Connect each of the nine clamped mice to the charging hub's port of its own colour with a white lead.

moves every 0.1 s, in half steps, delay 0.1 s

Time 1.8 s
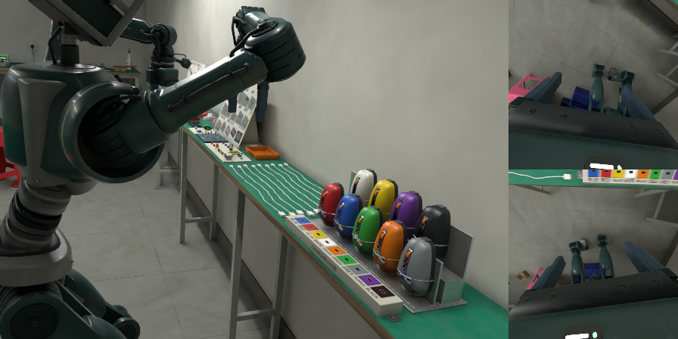C517 R499548520501600500558500418110e511508448 L437563582500600501558500419110e362499596

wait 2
R494502502501502502500
R489504505504504505500
R480506510505506509500e498496499
R473508514507508510500e495492497
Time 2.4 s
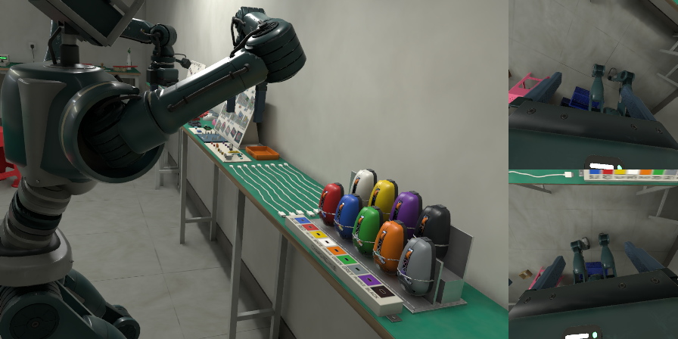C517 R497549521498600502556502417110e511508448 L437563582500600501558500419110e362499596

R463508517508512514500e495492497
R458508519510514518500e497494497
R449508524511518524500e497494497
R443508525510522528500e495494497
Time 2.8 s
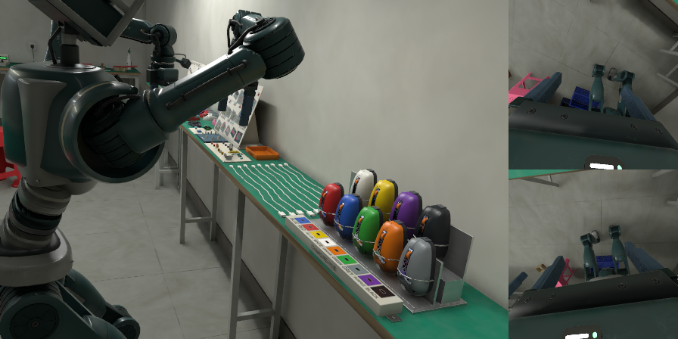C517 R490551525488599508548513413110e510507448 L437563582500600501558500419110e362499596

R437506527510528533500e494492495
R432502531511532536500e494490495
R429498534510536541500e494490493
R427496536507542546500e492490494
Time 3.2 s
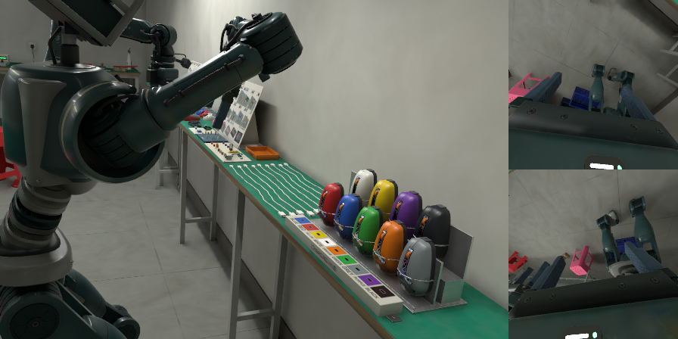C517 R476552531468593520525529407110e509505447 L437563582500600501558500419110e362499596

R430488539505548551500e492490494
R436482544501554554500e493490498
R443476553499560559500e494492500
R454470562495564566500e495492504
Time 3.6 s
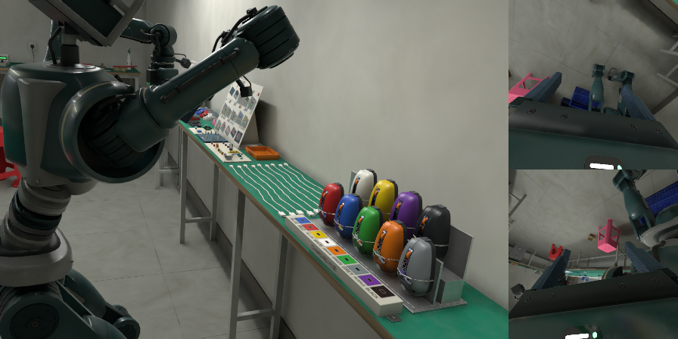C517 R462549539447576538479532407110e507502446 L437563582500600501558500419110e362499596

R473466571491570569500e497494509
R494468579489578574500e498496513
R516474583485582575500e496498516
R542484584482586579500e495498518
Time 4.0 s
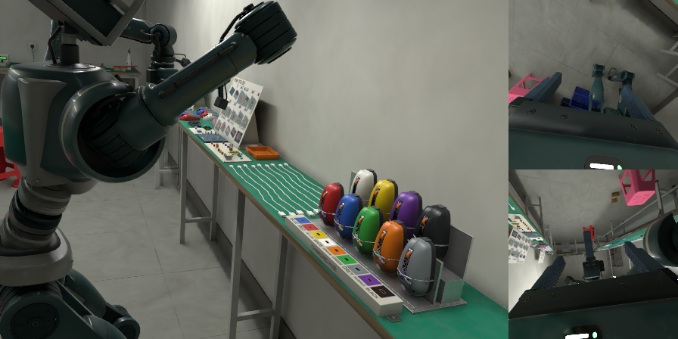C517 R457543554441550563427501431110e506501448 L437563582500600501558500419110e362499596

R567498578479590577500e496498520
R588518564476594574500
R608540547474600573500
R618562525472602569500
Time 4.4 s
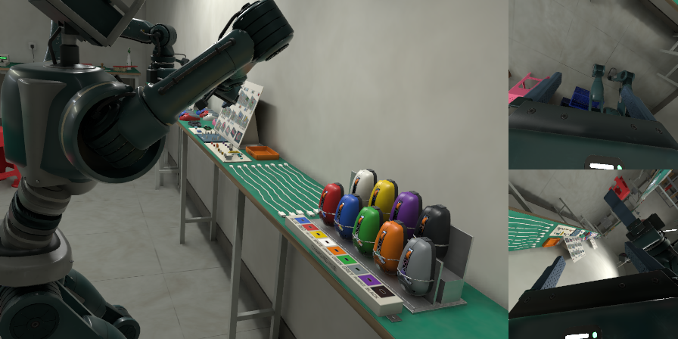C517 R471543569468537587415448490110e505500452 L437563582500600501558500419110e362499596

R627582500469606565500e496498522
R626596475468608560500e497500524
R615606458468606553500e498506534
R590608459469600549500e499516552
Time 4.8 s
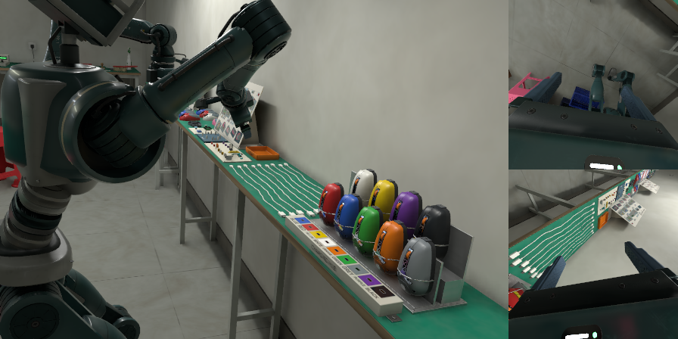C517 R497560569515552584465423554110e504500456 L437563582500600501558500419110e362499596

R565608474469592545500e503530572
R548602486467582537500e506546582
R546590472464574525500e507550571
R546570445460566512500e507544550
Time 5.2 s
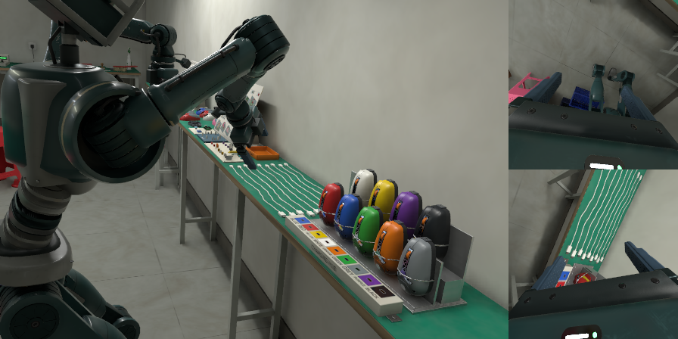C517 R509580564538574556522434572110e505506469 L437563582500600501558500419110e362499596

R544550422459558504500e506534534
R535536414458552500500e505528524
R526528411456548500500e504526520
R514520414459542502500e501522518
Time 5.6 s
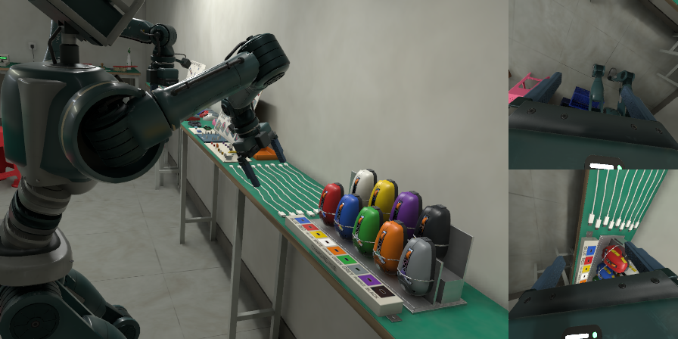C517 R519592548549587507561460569110e506513477 L437563582500600501558500419110e362499596

R505510419461538501500e503522516
R499504425461534501500e503522516
R493498435463530503500e501520516
R489496443466526504500e500518513
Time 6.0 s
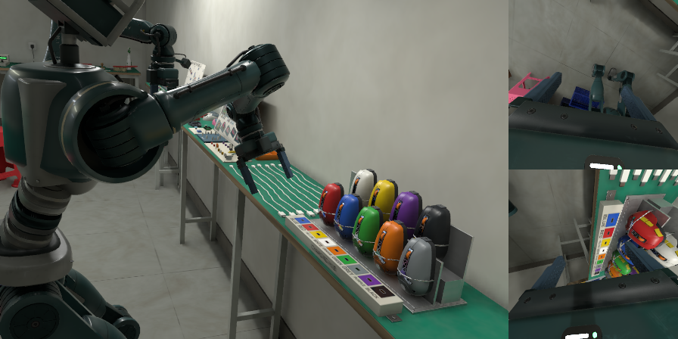C517 R520595532545584470578479558110e507518480 L437563582500600501558500419110e362499596

R487492450470522505500e501516510
R487490456472518504500e501516510
R489488464476516503500e500512508
R490490472480512504500e500512508
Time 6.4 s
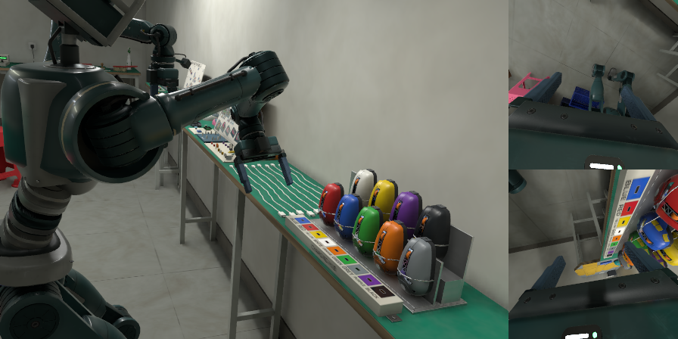C517 R517593521536577447587493549110e507522482 L437563582500600501558500419110e362499596

R491492478484510503500
R492494486488506502500
R495496491492504500500
hold
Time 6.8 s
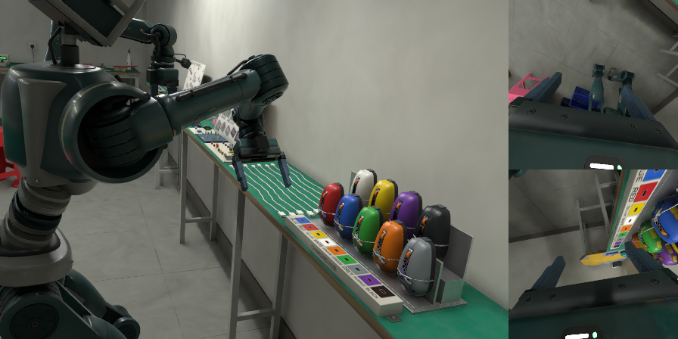C517 R516592517531571437590499543110e507523484 L437563582500600501558500419110e362499596

hold
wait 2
L501500498497496497500
L503500497492488494500
L507500494487482491500e484506501
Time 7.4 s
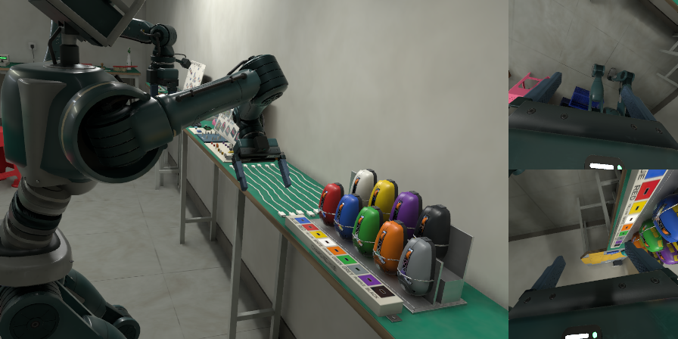C517 R516592517530571436590500543110e507523484 L437563582501600500559499419110e362499596

L510498493481474487500e477508501
L516496489476466482500e467514501
L517492487470458478500e461520503
L523486487463452475500e457526504
